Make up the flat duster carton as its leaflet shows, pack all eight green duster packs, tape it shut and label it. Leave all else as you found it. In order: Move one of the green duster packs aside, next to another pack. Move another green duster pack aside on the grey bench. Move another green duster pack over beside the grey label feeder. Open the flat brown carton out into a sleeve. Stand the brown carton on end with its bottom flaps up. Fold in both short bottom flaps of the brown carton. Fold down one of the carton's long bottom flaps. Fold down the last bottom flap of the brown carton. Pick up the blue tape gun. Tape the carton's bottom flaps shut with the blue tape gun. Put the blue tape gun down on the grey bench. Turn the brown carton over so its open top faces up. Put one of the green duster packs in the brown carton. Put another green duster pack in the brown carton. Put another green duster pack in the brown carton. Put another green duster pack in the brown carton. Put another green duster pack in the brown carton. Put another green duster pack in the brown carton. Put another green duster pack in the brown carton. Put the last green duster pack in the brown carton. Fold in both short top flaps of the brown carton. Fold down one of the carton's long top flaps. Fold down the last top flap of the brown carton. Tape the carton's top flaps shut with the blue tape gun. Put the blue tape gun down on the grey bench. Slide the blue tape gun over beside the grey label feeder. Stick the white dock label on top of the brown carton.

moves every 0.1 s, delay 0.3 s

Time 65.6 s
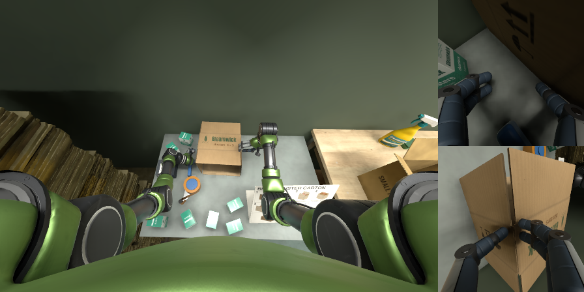C561 R537699357436576506424435506017t500486645i512520647m488520647e557653269 L459741368537569562569524432074t500553646i512462646m488462647e440652274 E500560

R482504500i500495499m500495499 L479417521507519498500t500481501
R470506501i500495499 L478418526511513499500t500484500
R477503500 L473427535517501499500
R497499499 L465441543522489500500
R526494497 L453464546524474501500
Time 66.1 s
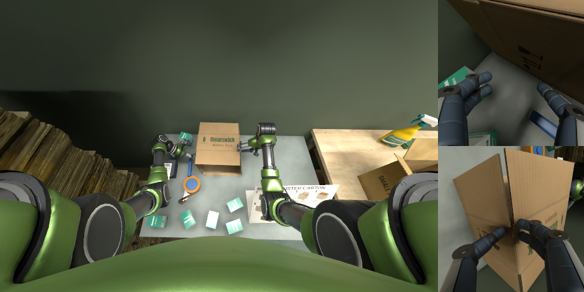C561 R535699357435576506424435506019t500482646i512518647m488518647e556653268 L454720372550568553551525418072t500551645i512462646m488462647e436650278 E500560

R548493495 L444486544523464502500
R562497494 L442503534519462502500
R569504492i500499500m500499500 L447511522515466502500
R570512492m500500499 L463511511509476501500
R570517492 L479507504
